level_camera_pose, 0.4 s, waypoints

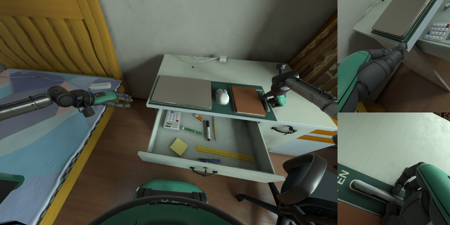R 562 509 442, -14 94 30, 95 21 -22, 8, tips 19 30 106, 19 61 107, 7 45 63, -11 43 56, -22 42 51. L -258 442 339, 6 100 7, -62 10 -78, 27, tips 69 -87 87, 32 -125 114, 6 -134 119, -20 -126 113, -44 -106 98. Base. Head 4 46. Camera 1262, -1 81 58, 100 1 0
R640627361486594530595521478008t500500500i500500500m500500500r500500500l500500500 L436611335506600507438510422027t500500500i500500500m500500500r500500500l500500500 B500500500 E500500

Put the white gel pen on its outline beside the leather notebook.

R640623360486594530595521478010t500499501i500500499 Li501497496
